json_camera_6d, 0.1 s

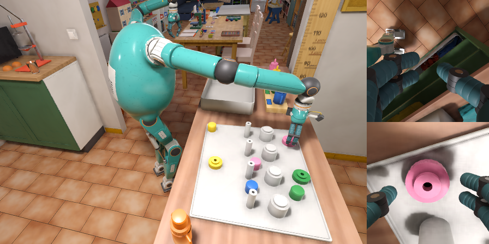R 472 58 864, 7 79 61, -43 57 -70, 69, tips 0 -43 145, 12 43 146, -12 43 146. L -61 -647 1470, 5 80 60, 85 -35 39, 19, tips 0 19 145, 12 -17 147, -12 -17 147. Base. Camera 1475, -6 -79 -61
{"right": {"position": [0.472, 0.058, 0.864], "rotation": [0.898, 0.215, -0.384, -0.435, 0.573, -0.695], "gripper": 0.069, "thumb": [0.000, -0.043, 0.145], "index": [0.012, 0.043, 0.146], "middle": [-0.012, 0.043, 0.146]}, "left": {"position": [-0.061, -0.647, 1.470], "rotation": [-0.519, -0.492, 0.699, 0.853, -0.350, 0.387], "gripper": 0.019, "thumb": [0.000, 0.019, 0.145], "index": [0.012, -0.017, 0.147], "middle": [-0.012, -0.017, 0.147]}, "base": [0.000, 0.000, 0.000]}

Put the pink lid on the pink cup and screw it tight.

{"right": {"position": [0.472, 0.061, 0.868], "rotation": [0.897, 0.216, -0.385, -0.436, 0.572, -0.695], "gripper": 0.070, "thumb": [0.000, -0.044, 0.145], "index": [0.012, 0.043, 0.146], "middle": [-0.012, 0.043, 0.146]}, "left": {"position": [-0.061, -0.647, 1.470], "rotation": [-0.519, -0.492, 0.699, 0.853, -0.350, 0.387], "gripper": 0.018, "thumb": [0.000, 0.019, 0.145], "index": [0.012, -0.017, 0.147], "middle": [-0.012, -0.016, 0.147]}, "base": [0.000, 0.000, 0.000]}
